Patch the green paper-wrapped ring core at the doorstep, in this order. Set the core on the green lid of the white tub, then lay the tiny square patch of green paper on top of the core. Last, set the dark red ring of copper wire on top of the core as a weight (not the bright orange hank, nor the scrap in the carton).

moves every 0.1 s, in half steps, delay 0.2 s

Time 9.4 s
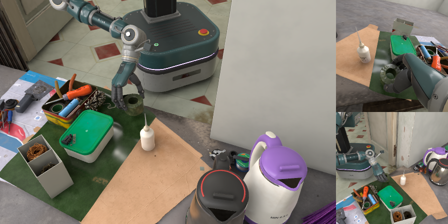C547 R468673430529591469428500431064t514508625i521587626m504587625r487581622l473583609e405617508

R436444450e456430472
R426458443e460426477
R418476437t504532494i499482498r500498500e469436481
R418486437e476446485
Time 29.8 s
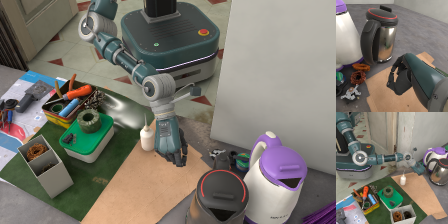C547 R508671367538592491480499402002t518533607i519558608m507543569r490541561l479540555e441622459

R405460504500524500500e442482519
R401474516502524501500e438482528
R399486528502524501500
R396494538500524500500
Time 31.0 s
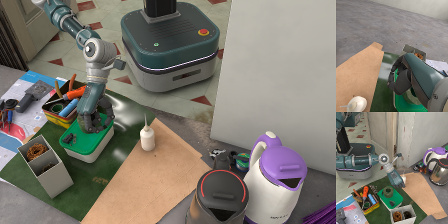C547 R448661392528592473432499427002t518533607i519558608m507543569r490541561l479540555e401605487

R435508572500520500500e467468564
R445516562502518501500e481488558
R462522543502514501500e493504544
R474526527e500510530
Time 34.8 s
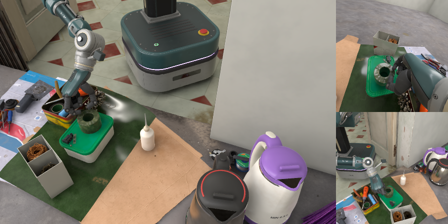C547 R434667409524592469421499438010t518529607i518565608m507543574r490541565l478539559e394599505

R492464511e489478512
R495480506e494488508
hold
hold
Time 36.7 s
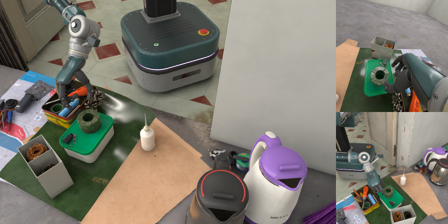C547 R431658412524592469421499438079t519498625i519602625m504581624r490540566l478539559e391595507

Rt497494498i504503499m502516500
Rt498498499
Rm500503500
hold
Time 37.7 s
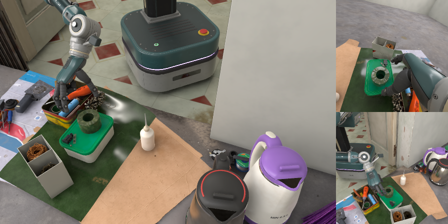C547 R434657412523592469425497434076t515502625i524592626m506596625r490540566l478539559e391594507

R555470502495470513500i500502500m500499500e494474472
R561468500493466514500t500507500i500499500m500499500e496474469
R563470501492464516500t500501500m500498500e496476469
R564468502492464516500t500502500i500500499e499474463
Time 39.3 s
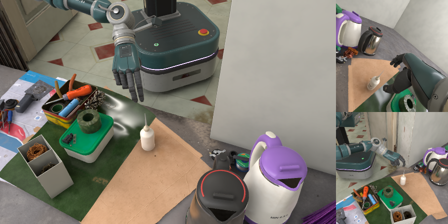C547 R485643404512594470518468407068t515505625i524588626m506588625r490540566l479539559e400596478

R564504477493466514500
R561510478493464514500
R558518476493464514500
R554526474493464514500
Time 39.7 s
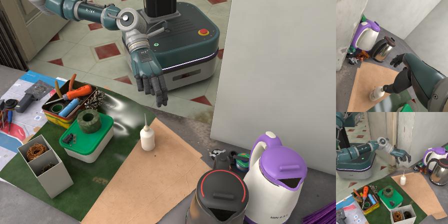C547 R496644400510594468540467415068t515505625i524588626m506588625r490540566l479539559e407603472

R551532472493466514500
R549534471493466514500
R551536472493466514500
R552536471493464514500
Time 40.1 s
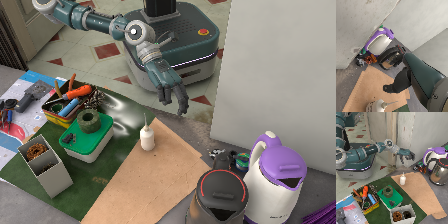C547 R508651394508594466566469432068t515505625i524588626m506588625r490540566l479539559e415606465

R549536471494464515500
R549536471494466515500
R551536472493466514500
R551538472493466514500
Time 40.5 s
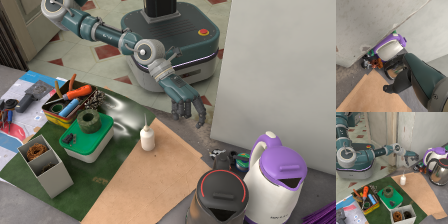C547 R517658388507593464582474449068t515505625i524588626m506588625r490540566l479539559e424605456

R551536472493464514500
R551536472493464514500
R549536471493466514500
R548540473493472514500
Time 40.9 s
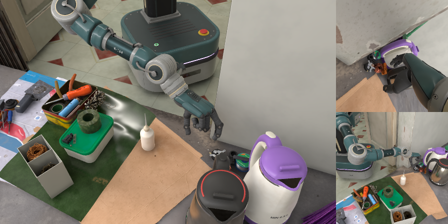C547 R528666382507592462594482473068t515505625i524588626m506588625r490540566l479539559e436601445

R547540475494476511500
R542538479496482507500
R535532485497488505500
R524526492
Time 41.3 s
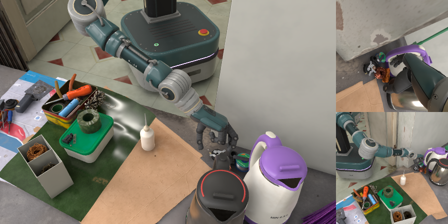C547 R537675376507591459599489492068t515505625i524588626m506588625r490540566l479539559e451600439

R515518497
hold
R503500499
hold
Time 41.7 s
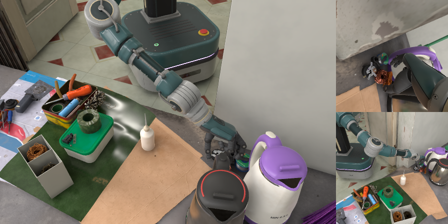C547 R542680374507591459600491496068t515505625i524588626m506588625r490540566l479539559e457603439

hold
R501498503
hold
R500502500
R498510495
R498520490
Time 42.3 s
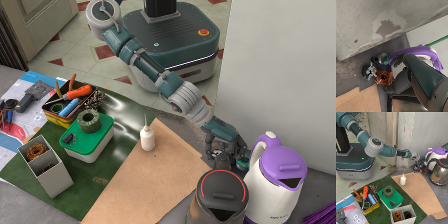C547 R542680374507591459600491496068t515505625i524588626m506588625r490540566l479539559e457603439

R499532488
R498538490
R497540496
R498532499
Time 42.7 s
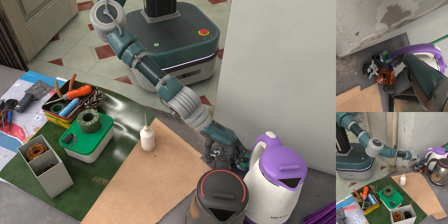C547 R542685372507591459599491496068t515505625i524588626m506588625r490540566l479539559e462608441

R500522500
R502508501
R499502502
hold
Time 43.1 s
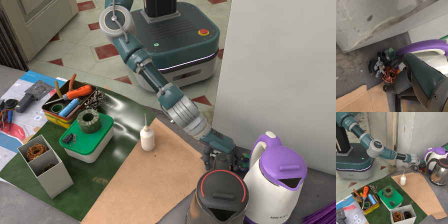C547 R542691371507591459599490496068t515505625i524588626m506588625r490540566l479539559e465611443

Rt500501500i500498500m500497500
Rt500504500i500496500m500495500
Rm500495500
Ri500496500m500495500
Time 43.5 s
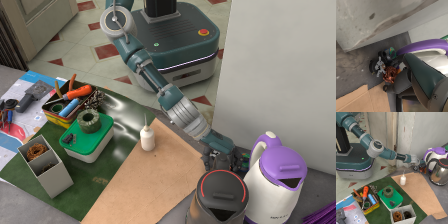C547 R542691371507591459599491496064t515507625i523586626m506585625r490540566l479539559e465611443

R502498501t500503500i500496500m500495500
Rt500503500i500495500m500495500
Rt500503500m500495500
Rt500503500i500495500m500495500
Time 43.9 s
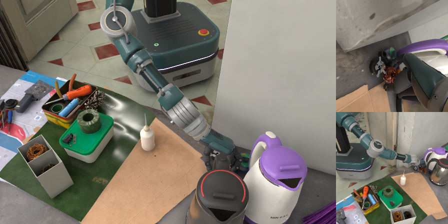C547 R542691371507591459599491496055t515511625i523581626m506579625r490540566l479539559e465611443

Rt500504500i500500499m500500499
Rt500504500i500501500m500501500
Rt500504500
Rt500505500
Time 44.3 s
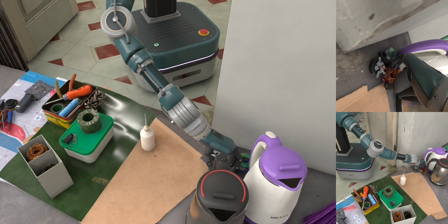C547 R542691371507591459599491496049t515516625i524581626m506579626r490540566l479539559e466611443

Rt500505500
Rt500501500m500499500
Rt500505499i500496500m500496499r500500499l500500499
Rt501511498i499493499m500493498r500500497l500500497
Rt501514497i499492499m500492498
Rr500500497l501500497
Rt501514497i500492499m500492498r500500497
Rr500500497l501501498
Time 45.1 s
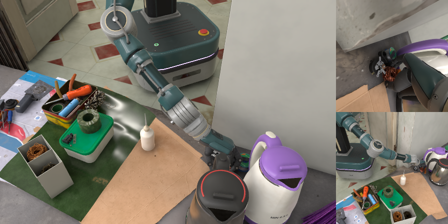C547 R542691371507591459599491496045t515519624i524580625m506578625r490540563l479539557e465611443

Rr500500497l500500498
hold
Rm500492499r500501497l500500498
R499496502
hold
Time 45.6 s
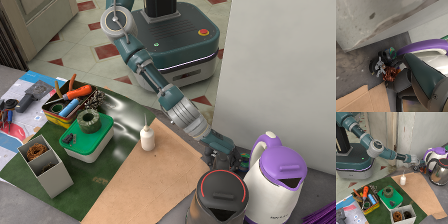C547 R542691371507591459599491496045t515519624i524579625m506578625r491540558l479540553e465611443

Rr499501499l500501499
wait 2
R499490502i498493499r500502499l500501499
R501482503
R500466504
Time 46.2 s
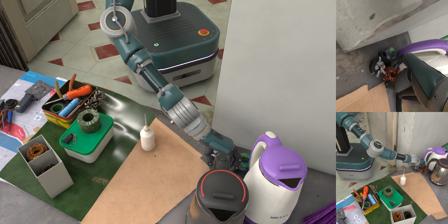C547 R542691371507591459599491496045t516519624i525579625m506578626r490541556l478541551e465611443

R498452508
R491436518e449450477
R482428529
R466422539
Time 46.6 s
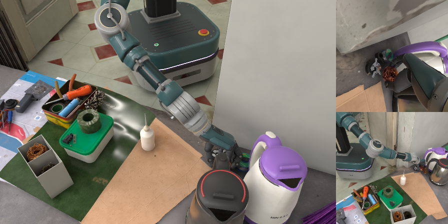C547 R541682373507591459600491496045t516519624i524579625m506578626r490543556l478542551e458605440

R454424548
R441426552
R433426555500498500500
R428428555
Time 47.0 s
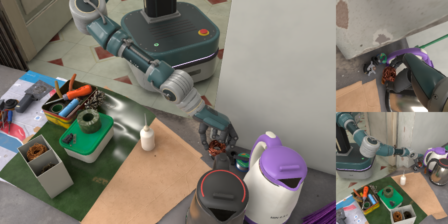C547 R532667382507591459600491496045t516519624i524579625m506578626r490543556l478542551e440594440

R428428555
R428428555
R426428554
R428430555
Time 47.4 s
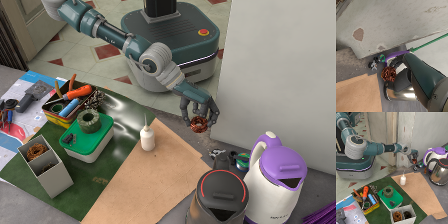C547 R519654392507591458600491497045t516519624i524579625m506578626r490543556l478542551e420585447

R427430552t499514498
R425436549
R421448542
R415468532
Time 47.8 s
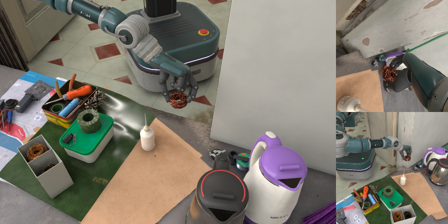C547 R502639404507591458599491497045t515518624i524579625m506577626r490543556l478542551e405574459

R410488521
R403510508
R399526499
R395536494
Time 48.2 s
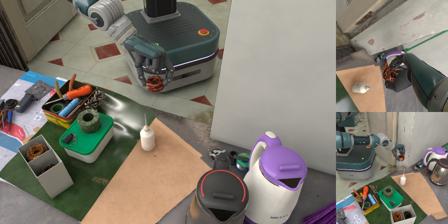C547 R484635409507591459599490497045t515518624i524579625m506577626r490543556l478542551e395565473

R394540492499500502500
R394540492
R395540493499500502500
R397540493e492502520
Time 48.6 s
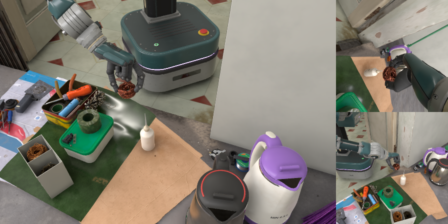C547 R465642407507591459599491497045t515518624i524579625m506577626r490543556l478542551e391561481

R404540493t501515498m500492498
R420542494
R439540495
R462540498501500503500
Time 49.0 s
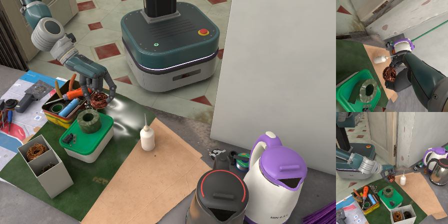C547 R442652406507591459599490496045t515518625i524579625m506577625r490543556l478542551e390561484

R480532499
R493522501
R499514502
hold
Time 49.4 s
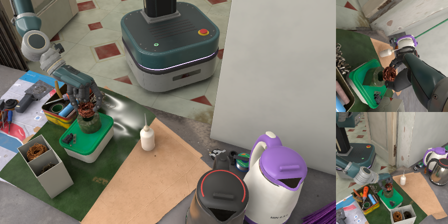C547 R437659405507591459600491497045t515518625i524579625m506577625r490543556l478542551e391563481

R500500500
hold
hold
hold
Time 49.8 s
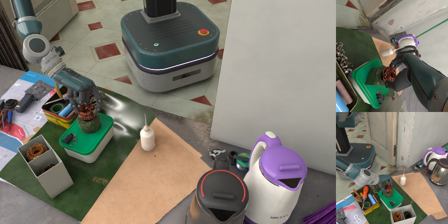C547 R437660405506591459600491496045t515518625i524579625m506577625r490543556l478542551e391564481

R496498503
R492500503
R492502503
R497502501
R500502500
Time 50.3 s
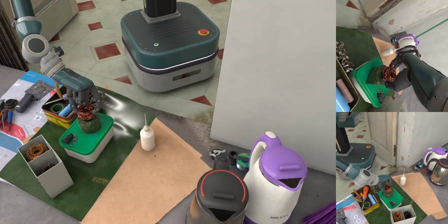C547 R436661405506591459600491496045t515518625i524579625m506577625r490543556l478542551e391564481

R500502500
R500502500
R500502500
R500502500
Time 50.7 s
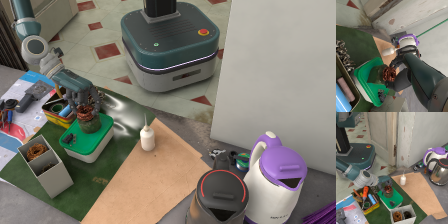C547 R435662405506591459600491496045t515518625i524579625m506577625r490543556l478542551e391565481

R499502502
R501502503
R499496502
hold
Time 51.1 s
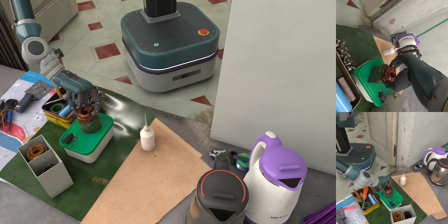C547 R435662405506591459600491496045t515518625i524579625m506578625r490543556l478542551e391566481

hold
hold
hold
hold
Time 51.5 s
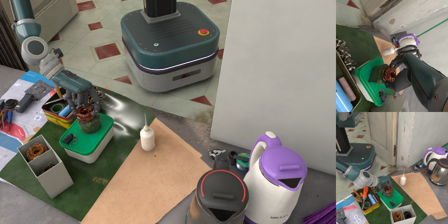C547 R435662405506591459600491496045t515518625i524579625m506577625r490543556l478542551e391566481

R502498501t501508499i500497500m500496499
Rt500501500i500499500m500499500
Rt500499500i500501500m500501500
Rt500499500i500502500m500502500
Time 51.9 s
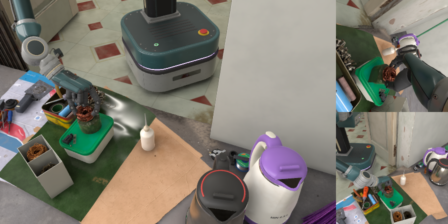C547 R435662405506591459600491496045t515518625i524579625m506578625r490543556l478542551e391566481

Rt500498500i500502500m500502500
Rt500498500i500503500m500503500
Rt500491500i500507500m500507500r500499502l500499501
Rt500490500i500509500m500508500r500498506l501498505
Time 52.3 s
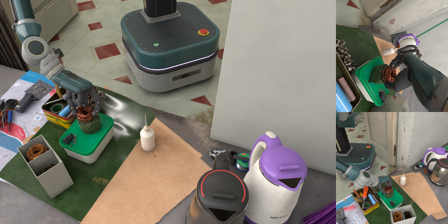C547 R435662405506591459600491496051t515515625i524582625m506581626r490543556l478542551e391566481

Ri500505500r500499505l500499504
Ri500501500r500499503l500499503
Rr500500502l501498503
Rm501500500r500500502
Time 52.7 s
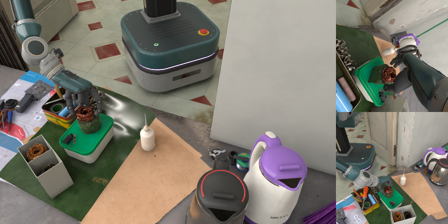C547 R435662405506591459600491496068t515506625i524589625m506588626r490541561l478540555e391566481

Rr500500502l501499502
Rr500500502
Rr500500502l500500501
Rr500500502l500501501
R502494501
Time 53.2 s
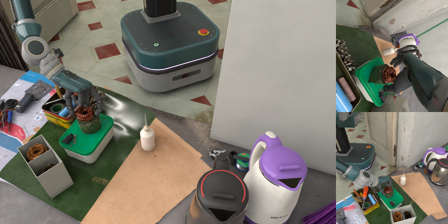C547 R435662405506591459600491496068t515505625i524589625m507588626r490541565l479538558e391566481

R502488501r500499501l500501501
R499476502
R495458504e490498531
R489440508e487498545
R477424513
